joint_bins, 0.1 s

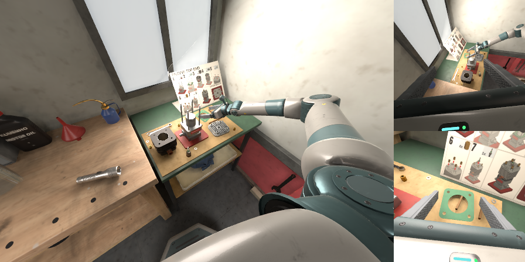R joints 69 61 -97 86 -118 7 19, 769 -393 53, 76 36 -54, 43 -90 1, 111. L joints 100 53 -32 113 -69 88 18, 487 202 650, 47 -71 -53, -84 -55 -1, 128. Torso joints 719. Base. Head -24 47. Camera 128 -34 644, 62 -28 -73, -41 -91 0

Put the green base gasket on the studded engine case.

127 127 128 127 128 128 128 221 128 128 128 128 128 128 128 255 128 128 128 128 128 128
